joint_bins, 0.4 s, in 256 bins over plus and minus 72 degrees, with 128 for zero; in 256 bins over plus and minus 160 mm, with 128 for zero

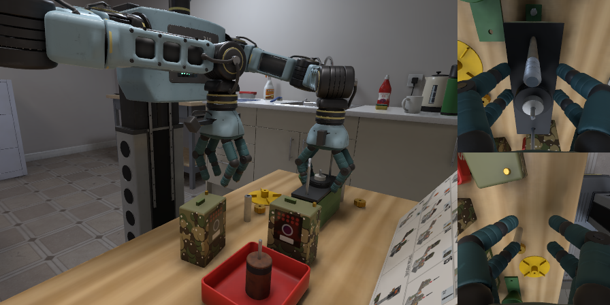R joints 78 57 -90 130 78 -87 -107, 357 -170 115, 0 0 -100, -100 1 0, 34, tips 19 -25 131, 19 25 131, -19 25 131, -19 -26 131. L joints 75 14 -85 76 75 -87 -118, 503 21 84, 0 0 -100, 100 0 0, 49, tips 18 32 131, 19 -33 131, -19 -33 131, -19 32 131. Torso joints 668. Base. Camera 693 -576 298, -60 76 -25, 78 62 2

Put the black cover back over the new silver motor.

128 128 128 128 128 128 128 69 128 130 128 128 124 127 128 125 127 128 132 127 128 128 128 128 128 128 128 79 128 137 130 128 114 135 128 114 135 128 141 134 128 128 128 128
